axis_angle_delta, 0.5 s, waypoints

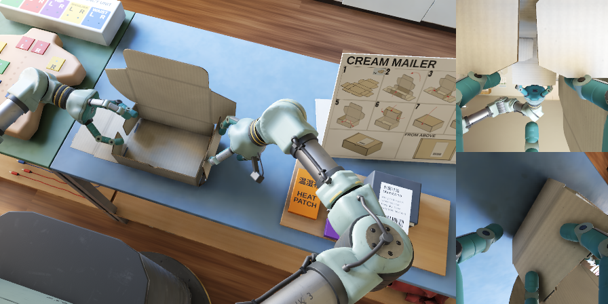R 511 -173 116, 0 49 -87, 0 87 49, 74, tips 0 -45 147, 39 22 147, -39 22 147. L 510 101 103, -4 -97 -25, 86 9 -50, 82, tips 0 49 147, 42 -24 147, -42 -25 146. Base. Camera 166 -278 921, 39 11 -92, 29 -96 1

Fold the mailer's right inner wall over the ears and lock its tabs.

right position: -0.1 7.3 -2.5; rotation: 1.00 0.06 -0.04 2.0; gripper: 7.4; thumb: 0.0 0.0 0.0; index: 0.0 0.2 -0.1; middle: 0.0 0.0 0.1
left position: -0.7 -0.2 -1.8; rotation: -0.23 0.76 -0.61 0.5; gripper: 10.3; thumb: 0.0 0.7 0.0; index: 2.8 0.0 -0.4; middle: 0.0 0.0 0.0
base: 0.0 0.0 -0.1
